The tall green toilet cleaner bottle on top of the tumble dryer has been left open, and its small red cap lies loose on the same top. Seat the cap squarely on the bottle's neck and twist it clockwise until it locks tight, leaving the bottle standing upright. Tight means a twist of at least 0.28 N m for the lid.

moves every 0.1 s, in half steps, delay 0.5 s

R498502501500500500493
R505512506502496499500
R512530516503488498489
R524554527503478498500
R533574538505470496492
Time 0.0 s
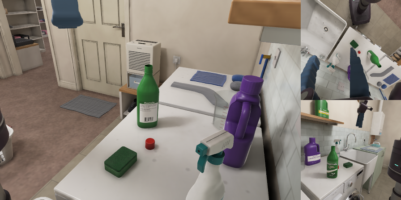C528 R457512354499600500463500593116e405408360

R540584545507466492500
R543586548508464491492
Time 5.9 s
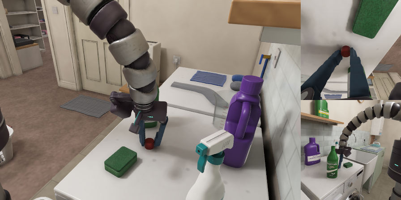C528 R496616394502597525400500508034e457495381

R492396519509478505500
R495394519511478504500
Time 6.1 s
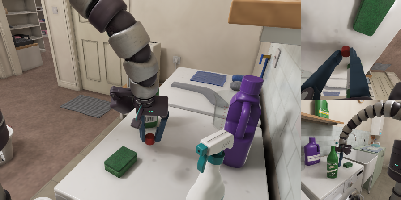C528 R496609394501596527400500503034e457489379

R493398521511480504500
R494396525511478504500
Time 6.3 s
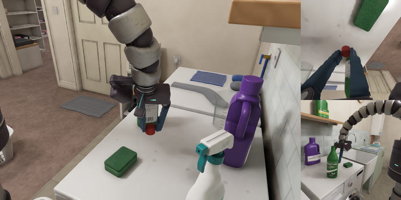C528 R496597396499595530400500496034e456481377

R496396527509478505500
R492400529511480507500
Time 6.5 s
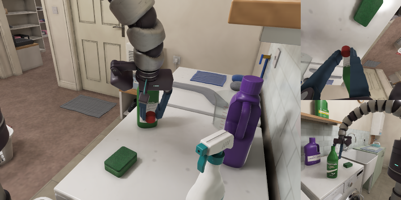C528 R496585398495594533401499488034e455473376

R495402535512480506500e505478522
R492410545511478504500e510478525
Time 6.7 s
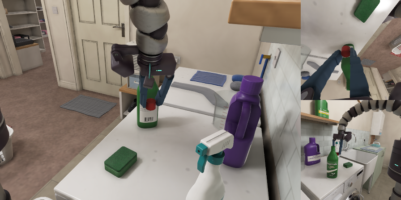C528 R495574400492593536402499481034e454466375

R491438563508480504500e515482532
R488472576509482505500e520504538
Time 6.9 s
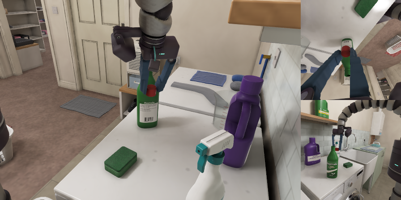C528 R495563402488592538404499473034e454461376

R490498571508486504500
R492508557507488502500
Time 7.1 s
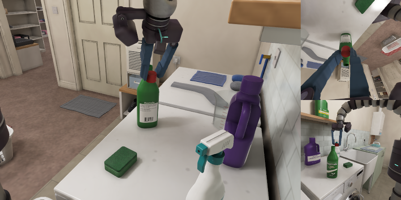C528 R495552406485590541406499466034e454457378

R493510539506492501500e513510513
R496508524e507500502
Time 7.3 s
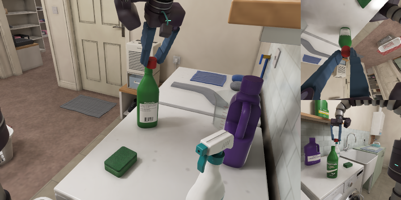C528 R494544412481589541409500459034e455454381

R496504508503500500500
hold
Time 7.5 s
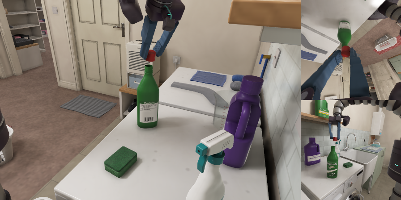C528 R494543420477588542411499454034e457456386

R497502500
hold
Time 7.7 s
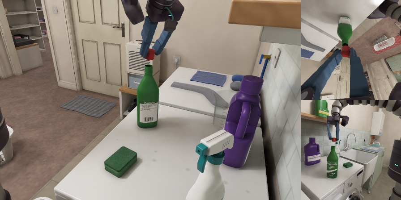C528 R493544425475587543413499450034e459457388

hold
hold
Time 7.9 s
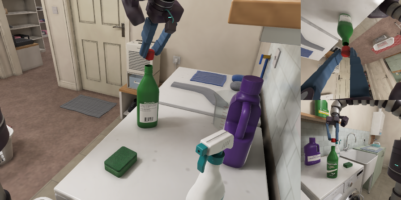C528 R493545426475586544413500450034e459457388

R498502501
R499506498
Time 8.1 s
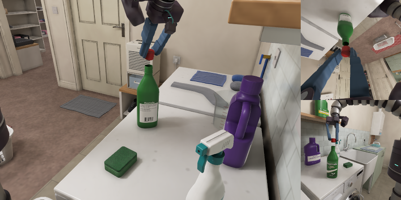C528 R493545426475586544413500450034e459457388

R500510497
R502512496
R500512497
R498512497
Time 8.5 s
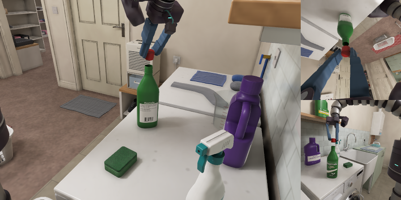C528 R493545426475586544413500450034e459457388

R497512500
R497512500
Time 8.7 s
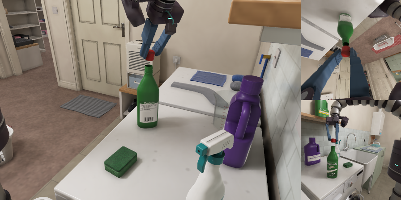C528 R494546425475586544413500450034e459458388

R497512500
R497512500
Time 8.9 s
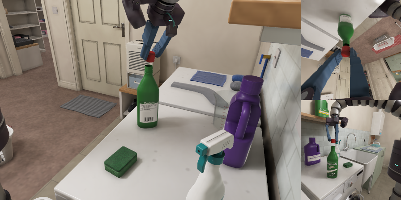C528 R494547425475586544413500450034e460459388

R497512500
R498510501
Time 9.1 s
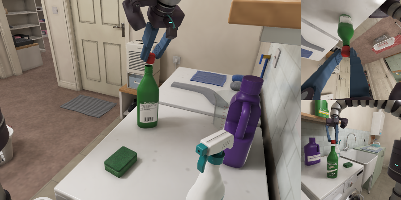C528 R494548425475586544413500450034e460460388

R497508502
R495504504
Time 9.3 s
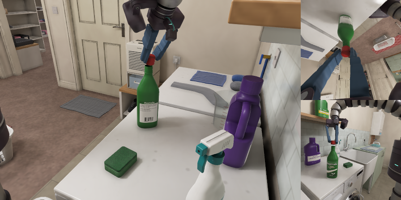C528 R494550425475586544413500450034e460461388

R495502507
R495502507
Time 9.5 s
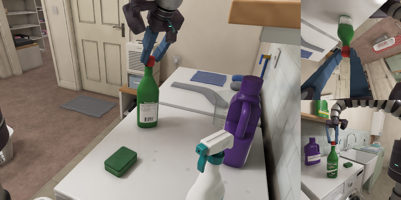C528 R494551425474586544413500450034e460462388

R495502507499500498500
R495504504498500497500
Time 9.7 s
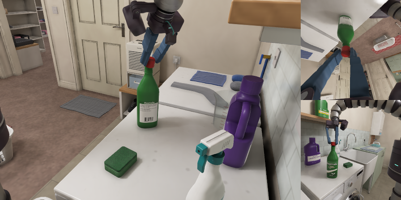C528 R494552425474586544413500450034e460462388

R495506504493500495500
R492508503488500494500
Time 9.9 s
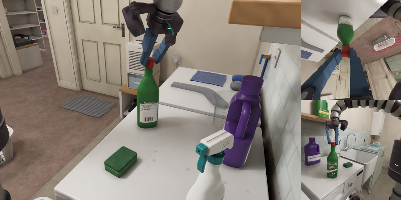C528 R493552426475586544413500450034e460462388

R494508502485500491500
R498506501484500490500
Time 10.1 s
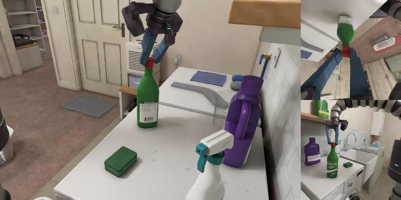C528 R493552426475586544413500450034e460461389

R496506501483500491500
R497510500481500489500
